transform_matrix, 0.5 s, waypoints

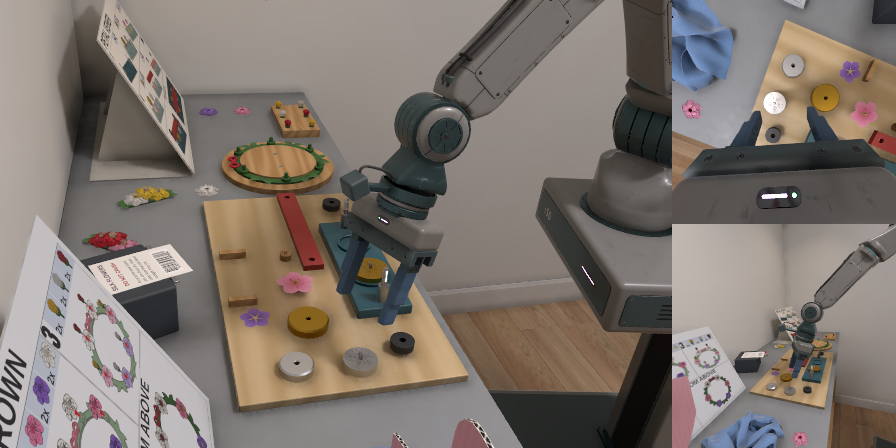R 540 310 97, 26 20 -94, 62 -78 1, 65. Camera 639 969 586, -7 -86 -50, -100 4 7
matrix: 0.734 0.625 0.265 0.540 0.592 -0.781 0.202 0.310 0.333 0.008 -0.943 0.097; gripper: 0.065

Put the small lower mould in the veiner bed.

matrix: 0.690 0.681 0.244 0.544 0.643 -0.732 0.225 0.338 0.332 0.002 -0.943 0.065
